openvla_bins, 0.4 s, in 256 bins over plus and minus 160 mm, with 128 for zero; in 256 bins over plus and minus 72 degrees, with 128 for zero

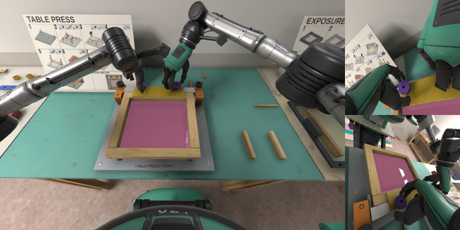R 17 -122 499, -1 57 82, -74 55 -39, 45, tips 15 17 124, 23 77 125, 6 77 125, -10 41 66, -22 40 59. L -125 -120 498, 1 57 82, 24 80 -56, 45, tips 15 -17 124, 24 -76 125, 6 -77 125, -10 -40 66, -21 -40 59. Base. Head 0 46. Camera 441, 0 -57 -82

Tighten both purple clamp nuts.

128 128 128 127 121 118 120 128 128 128 128 128 128 128 128 128 128 128 128 128 128 128 128 128 128 128 121 117 119 128 128 128 128 128 128 128 128 128 128 128 128 128 129 129 128 128 128 128 128
